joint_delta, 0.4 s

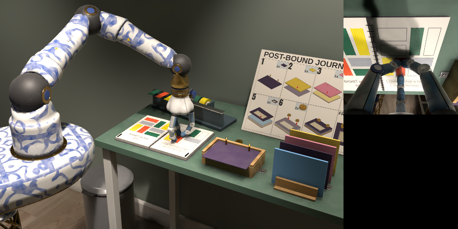R joints -42 65 -64 100 68 63 45, 540 1 26, 0 2 -100, -2 -100 -2, 20, tips 0 -8 147, 7 5 146, -33 19 146. Torso joints 507. Base. Camera -172 -1185 762, 45 78 -43, 86 -50 -1

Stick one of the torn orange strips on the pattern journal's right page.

R489480493519504490490499t500500501i500500500m501500501 B500500500
